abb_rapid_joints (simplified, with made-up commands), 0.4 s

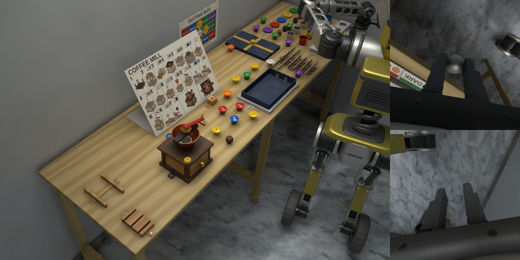R joints 134 42 -119 132 -64 72 -26, 299 -141 182, 0 0 -100, 97 24 0, 24. L joints 92 35 -98 96 -89 84 -15, 461 138 83, 0 0 -100, -97 -24 0, 24. Torso joints 322. Base. Camera -1379 126 1140, 64 31 -70, 44 -90 0
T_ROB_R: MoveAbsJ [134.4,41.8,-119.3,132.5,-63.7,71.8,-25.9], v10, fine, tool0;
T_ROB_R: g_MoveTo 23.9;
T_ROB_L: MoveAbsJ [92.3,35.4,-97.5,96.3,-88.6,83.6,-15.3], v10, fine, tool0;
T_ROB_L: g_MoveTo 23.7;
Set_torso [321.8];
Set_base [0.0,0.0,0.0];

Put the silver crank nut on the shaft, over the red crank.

T_ROB_R: MoveAbsJ [134.3,41.7,-119.4,132.3,-63.7,71.9,-26.0], v300, fine, tool0;
T_ROB_L: MoveAbsJ [92.3,35.5,-97.5,96.2,-88.6,83.5,-15.4], v300, fine, tool0;
T_ROB_L: g_MoveTo 0.0;
Set_base [-64.4,6.7,-10.8];
